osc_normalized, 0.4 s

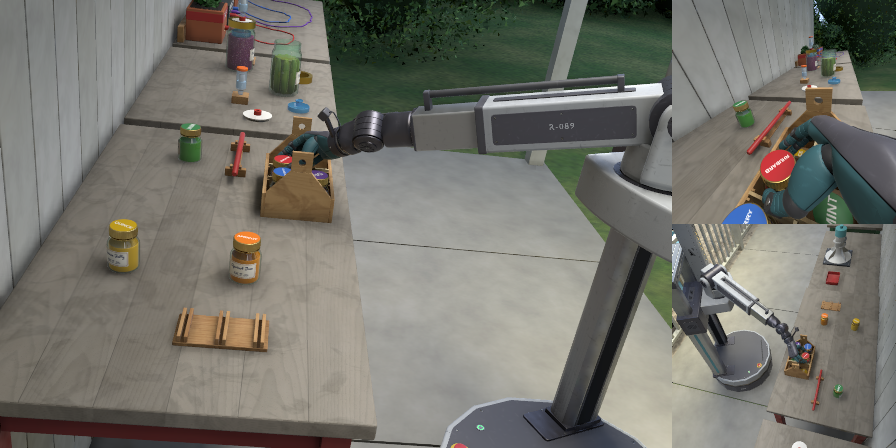R 567 -547 883, 70 -20 -69, -29 -96 -1, 56, tips 15 12 122, 23 83 123, 6 83 123, -9 31 78, -18 32 68. Base. Camera 1191 860 1523, -43 -78 -45, -90 42 12

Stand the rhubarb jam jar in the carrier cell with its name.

[0.002, 0.021, 0.010, -0.019, -0.005, 0.000, -0.22, 0.000, 0.000, 0.000, 0.000, 0.000, 0.000, 0.000, 0.000, 0.000, 0.000, 0.000, 0.000, 0.000, 0.000, 0.000, 0.000, 0.000, 0.000]
